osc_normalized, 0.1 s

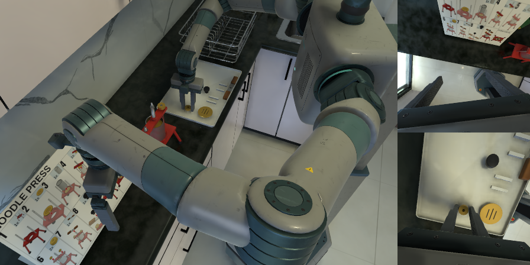R 499 -230 877, 0 0 -100, -97 24 0, 33. L 600 412 1230, 0 0 -100, 0 -100 0, 128. Camera 397 749 1891, 3 -64 -77, -100 -6 0

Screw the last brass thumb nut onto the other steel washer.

[0.000, 0.000, 0.000, 0.000, 0.000, 0.000, 0.55, 0.000, 0.000, 0.000, 0.000, 0.000, 0.000, -1.00]
